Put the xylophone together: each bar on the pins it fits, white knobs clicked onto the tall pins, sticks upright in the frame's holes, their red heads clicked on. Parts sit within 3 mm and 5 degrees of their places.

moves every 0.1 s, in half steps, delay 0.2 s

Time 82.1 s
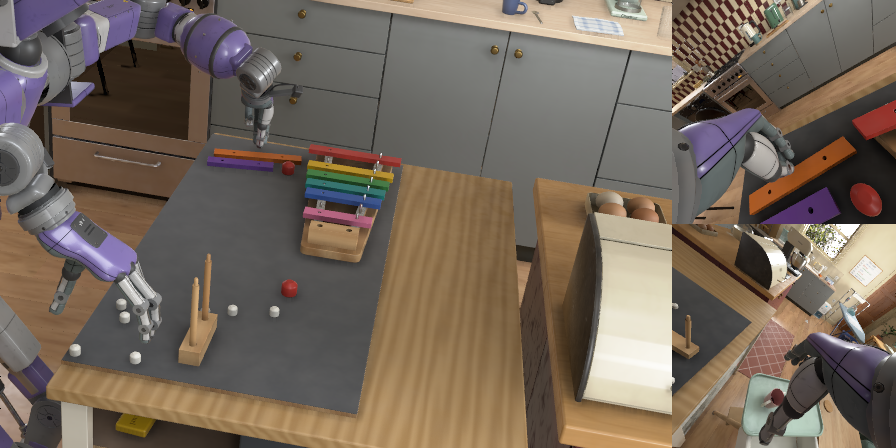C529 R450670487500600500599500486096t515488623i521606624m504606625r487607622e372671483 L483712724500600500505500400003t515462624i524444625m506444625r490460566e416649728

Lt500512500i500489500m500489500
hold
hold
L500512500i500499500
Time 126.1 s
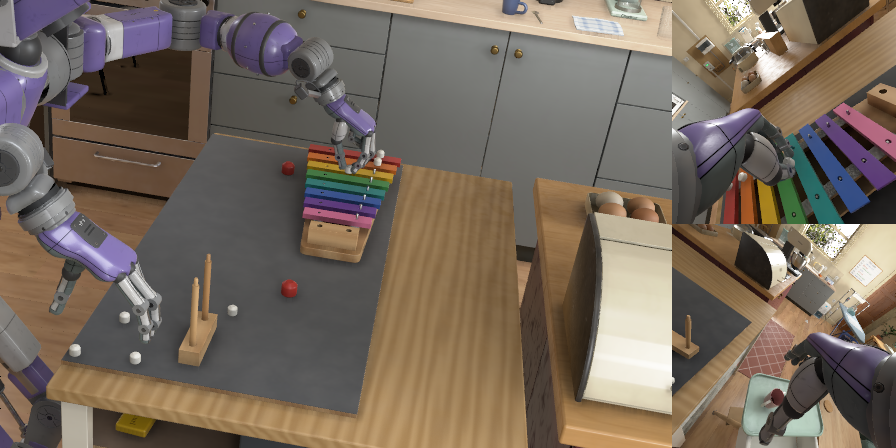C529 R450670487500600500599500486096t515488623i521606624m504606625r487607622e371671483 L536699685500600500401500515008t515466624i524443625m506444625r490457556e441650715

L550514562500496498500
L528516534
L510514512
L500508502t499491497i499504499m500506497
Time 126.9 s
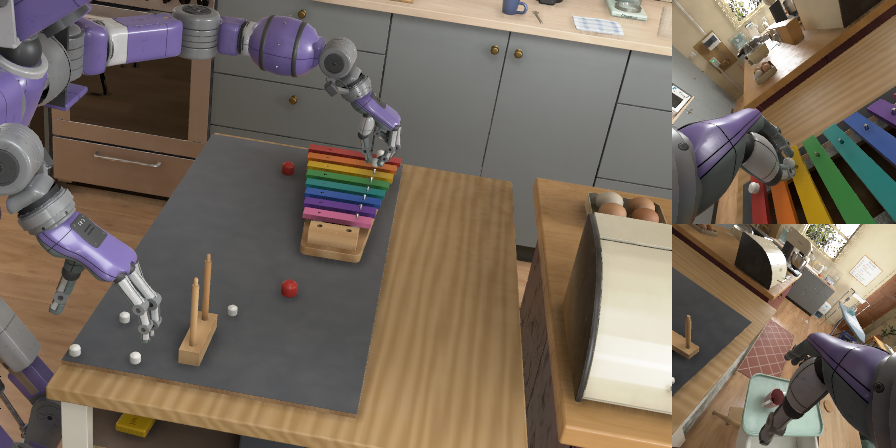C529 R450670487500600500599500486096t515488623i521606624m504606625r487607622e371671483 L544702696501600500401501513008t515467624i524443625m506444625r490457556e447651709

L502512498500500502500
L500516498
L500518500
L500512500
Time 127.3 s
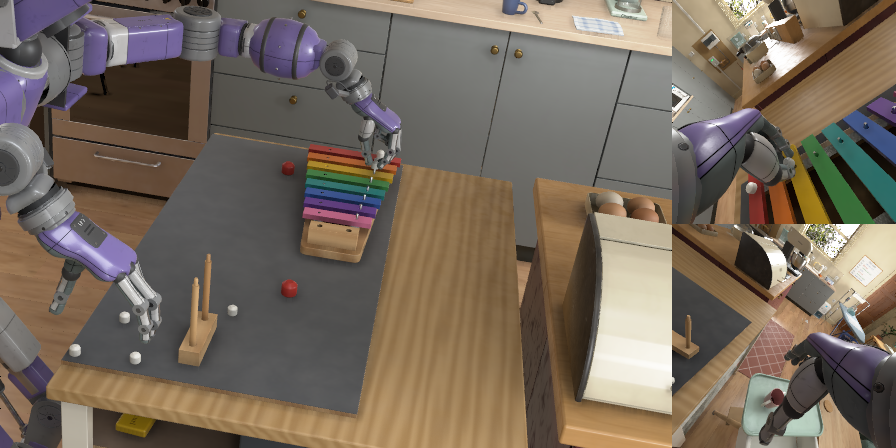C529 R450670487500600500599500486096t515488623i521606624m504606625r487607622e371671483 L544705695500600500401500513008t515467625i524443625m506444625r490457556e447652709

hold
L500502500
hold
hold
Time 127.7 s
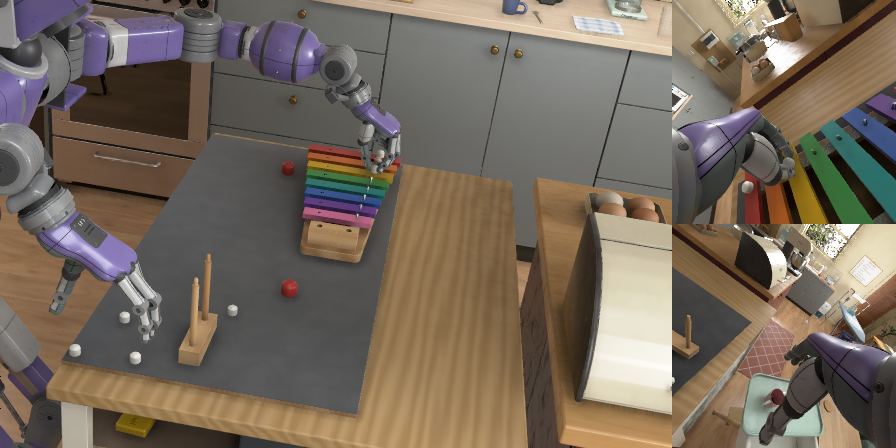C529 R450670487500600500599500486096t515488623i521606624m504606625r487607622e371671483 L545706695500600500401500513008t515467625i524443625m506444625r490457556e447653709

hold
Lt500496499i500501500m500503499
Lt500501500i500501500m500501500
Li500499500m500499500
Lt500501500i500498500m500498500
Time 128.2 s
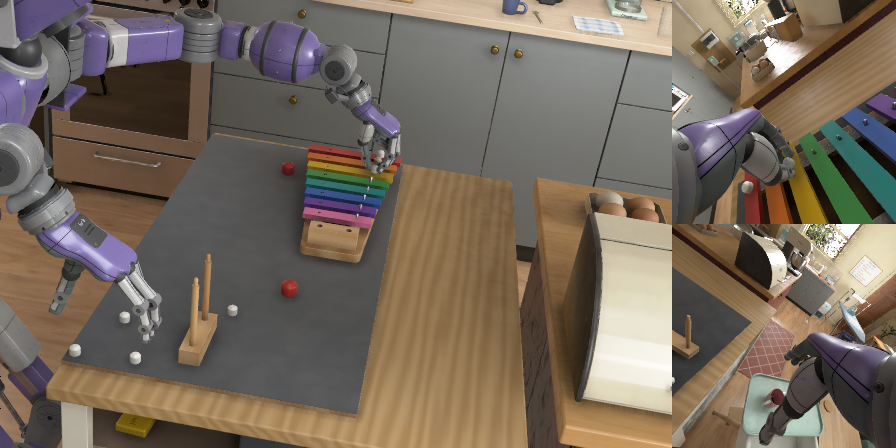C529 R450670487500600500599500486096t515488623i521606624m504606625r487607622e371671483 L545706695500600500401500513010t515468625i524442625m507444625r490457556e447653709

Lt500502500i500497500m500497500
Lt500503500i500497500m500497500
Lt500502500m500497500r500500501
Lt500499500i500498500m500496500r500502505
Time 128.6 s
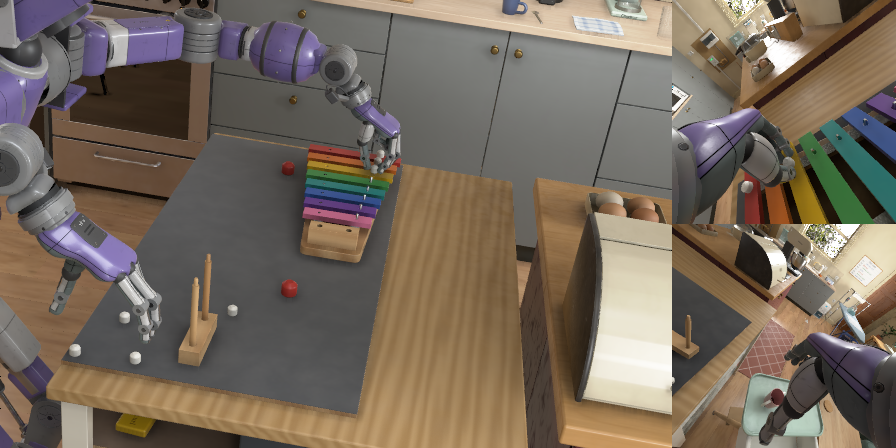C529 R450670487500600500599500486096t515488623i521606624m504606625r487607622e371671483 L545706695500600500401500513015t515470625i524440625m507441625r490457556e447653709

L500496500r500501505
L500492500r500501506
L498488500t500493500i500505500m500505500r500501506
L496488500i500505500m500505500
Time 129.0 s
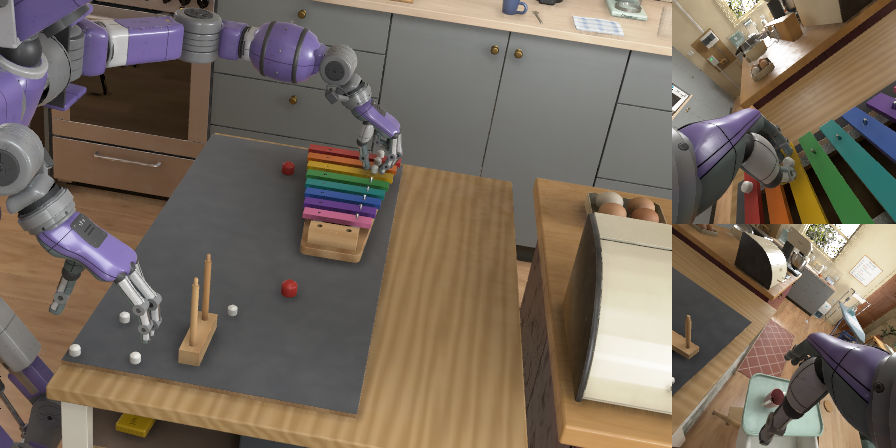C529 R450670487500600500599500486096t515488623i521606624m504606625r487607622e371671483 L545706695500600500401500513017t515470625i524438625m507437625r490459561e447653709

L496490500t500494500i500505500m500505500
Lt500494500i500505500m500505500
L500500500t500494500i500505500m500505500
L500504500t500495500i499505500m500500499
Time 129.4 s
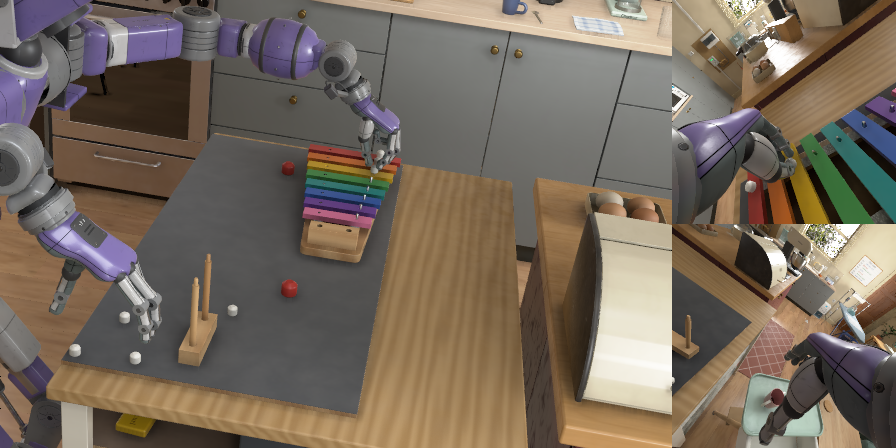C529 R450670487500600500599500486096t515488623i521606624m504606625r487607622e371671483 L544704695500600500401500513005t515463625i524443625m507443625r490460566e447652709

L498510498t501489496i498504498m499505497r500500499
L498518500t503470484i496513493m498515491r500500497
L500526500t504472485m499516492
L500530502t504477489i497516493m501512494r500500497
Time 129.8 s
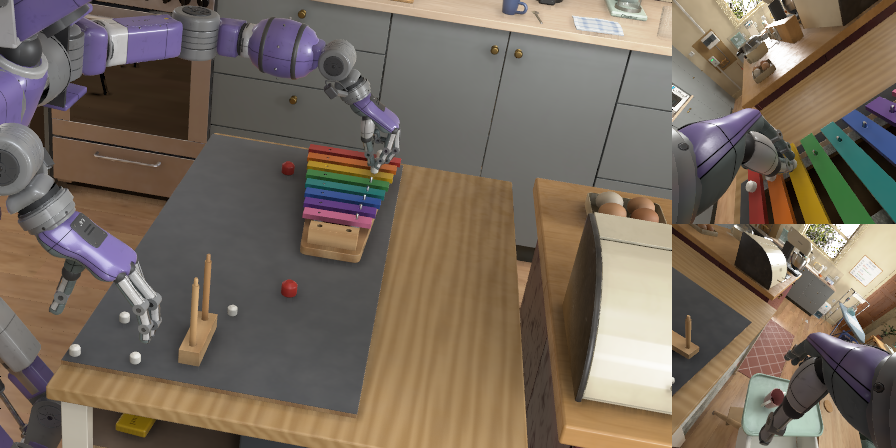C529 R450669487500600500599500486096t515488623i521606624m504606625r487607622e371671483 L544704695500600500401500513000t514456624i523445626m504446625r490460565e447652710

L500532504i498515494m501507497r500500497
L500532502t502484493i497512496m500504499
Lt501489496i497508497m500502500r500499499
Lt501491497i497507498m500501500
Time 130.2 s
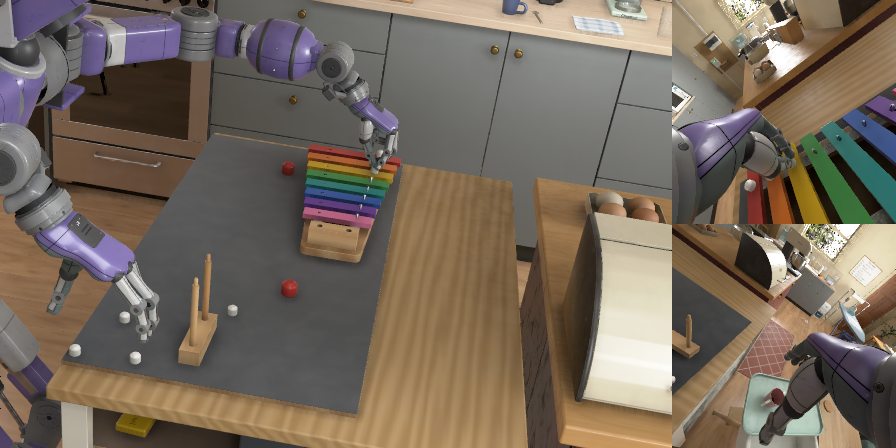C529 R450670487500600500599500486096t515488623i521606624m504606625r487607622e371671483 L544705696501600499401502513000t515454623i525445626m506451623r490460561e446653710

Lt500497499i498504498m500498501
L500522500r500500501
L500508500
L502512500
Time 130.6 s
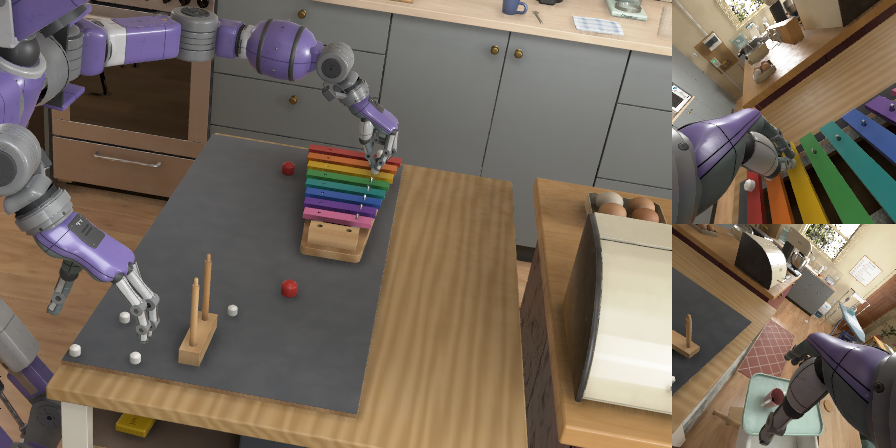C529 R450670487500600500599500486096t515488623i521606624m504606625r487607622e371671483 L544705695501600499401501513000t515456623i524445626m506451622r490459561e446653710

L502534502i499506498r500500501
L500544504i499505499
hold
hold
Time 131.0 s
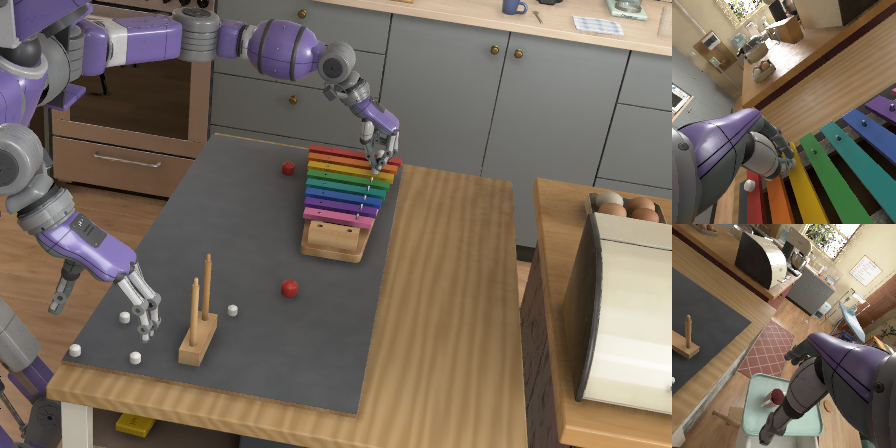C529 R449669486500600500599500486096t515488623i521606624m504606625r487607622e371671483 L544705695502600499401502513000t515456623i524445625m506451622r490459562e447653709

hold
hold
L500510502
L496480496e500480502
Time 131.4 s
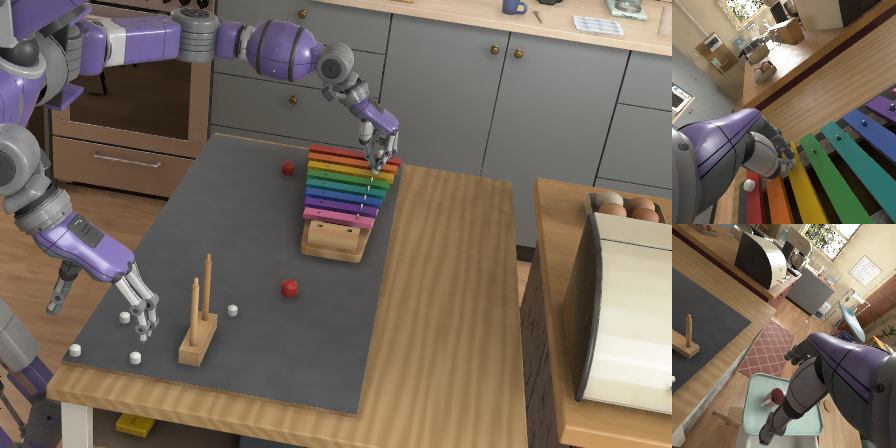C529 R449670487500600500599500486096t515488623i521606624m504606625r487607622e371671483 L544705695502600499401502513000t515457623i524445626m506451622r490459563e446653710

L488466482
L472466464500502500500t500498500i499502499m500499501r500501501
L454482440t499502501i500501500m500499501r500501502
L444494422500504500500t499507501i500497500m500495501r500500502
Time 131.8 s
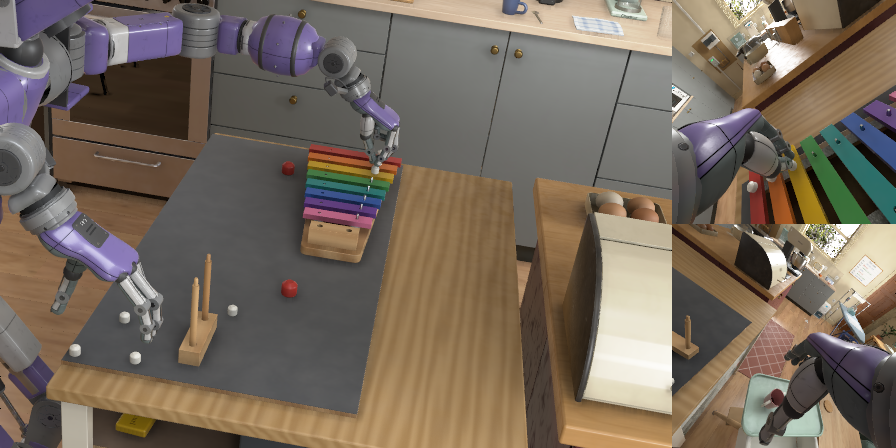C529 R451669487500600500599500486096t515488623i521606624m504606625r487607622e371670483 L542700693500600500401500514000t516455623i524446625m506448624r490459563e444650712

L438504416t499512501i500492500m500490501r500500502
L438506416500504502500t500516501i500487500m500486501
L436506414500504502500t500512500
L438504416500504500500e492494506
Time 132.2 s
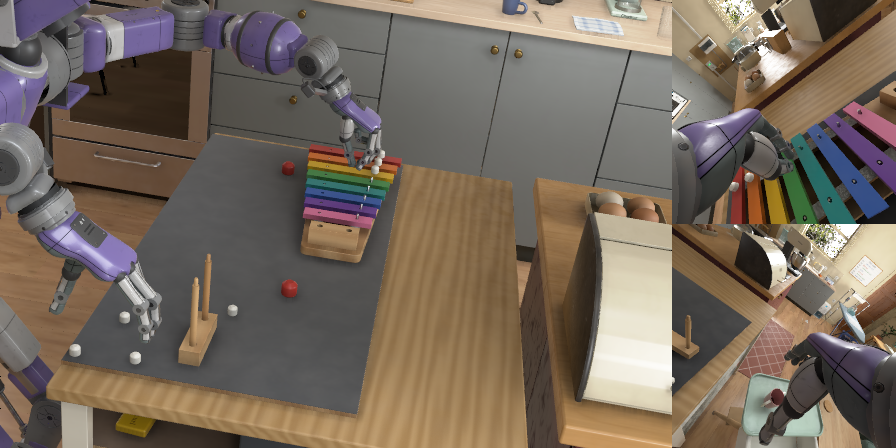C529 R450669487500600500599500486096t515488623i521606624m504606625r487607622e371670483 L530699676500600500401500516009t515464625i524441625m506441625r490460565e439649716

L438504416500504500500
L438506414498504502500
L436508412498504502500
L438504416500504500500
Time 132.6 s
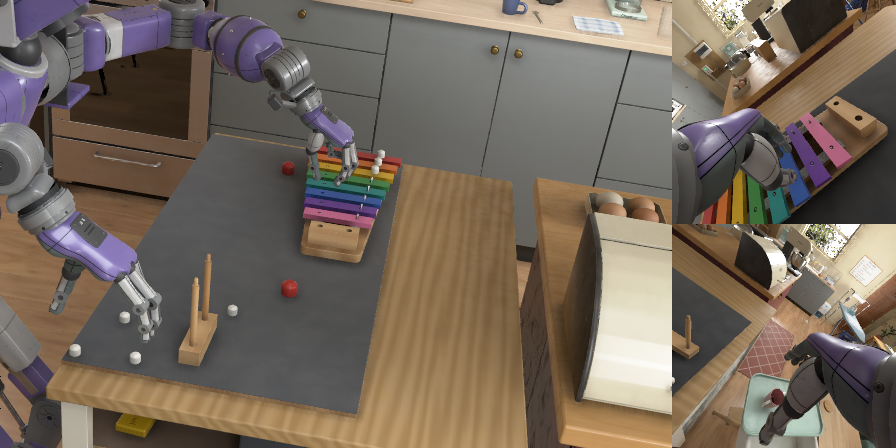C529 R450669487500600500599500486096t515488623i521606624m504606625r487607622e371670483 L514700655500600500402500519026t515473624i524433626m506433626r490460565e439649716

L440504416500504500500e526498480
L438506414500506502500e534498472
L438506414e540502464
L438506416500504502500e544504456
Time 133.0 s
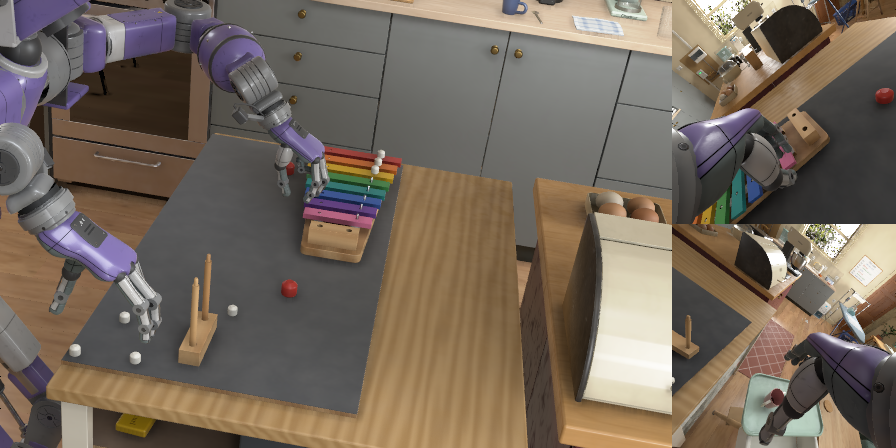C529 R450669487500600500599500486096t515488623i521606624m504606625r487607622e371670483 L502701639501600500402501522026t515474624i524433626m506433626r490460565e445649711

L438504416500504500500e546506452
L438506416500504500500e550506440
L438506414500504500500e552506430
L438506416500504502500e550508420
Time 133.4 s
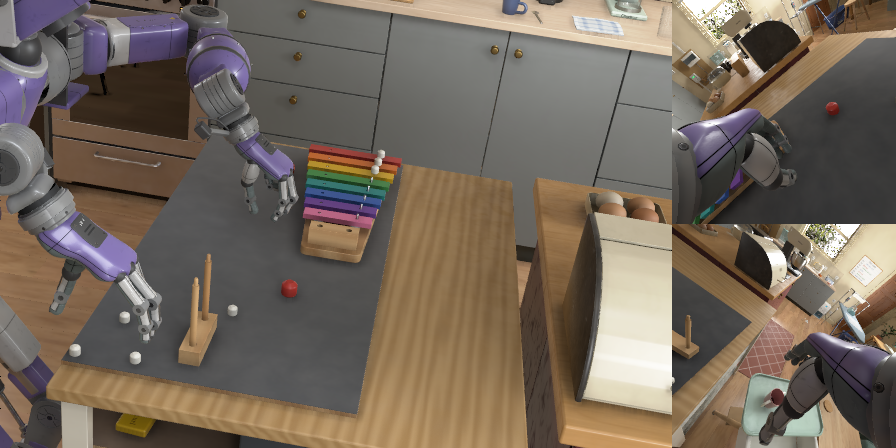C529 R450669487500600500599500486096t515488623i521606624m504606625r487607622e371670483 L488702620500600501403500525026t515474624i524433626m506433626r490460565e455651700

L438504414498504502500e548506412
L438504414500504500500e546506404
L436504414500504500500e538510392
L438506416500504500500e530508392
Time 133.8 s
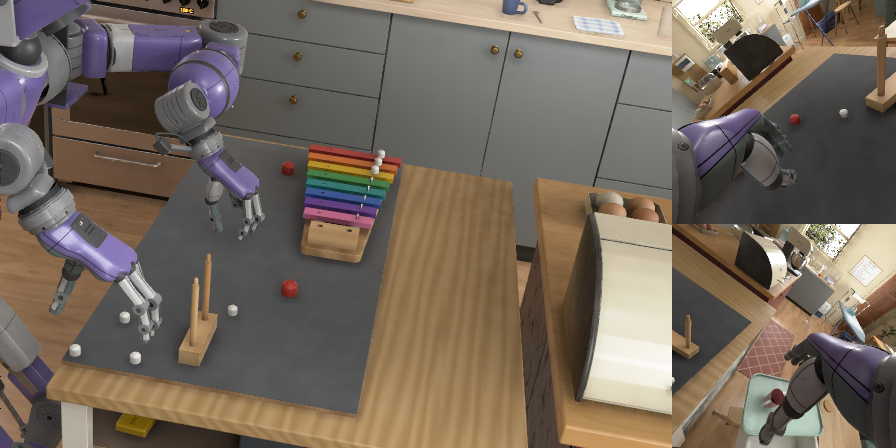C529 R450670487500600500599500486096t515488623i521606624m504606625r487607622e371671483 L473703599500600500404500528026t515474624i524433626m506433626r490460565e466652680

L438506416500504500500
L436506414500504500500
L436504414500504500500
L438506416500504500500e492504386
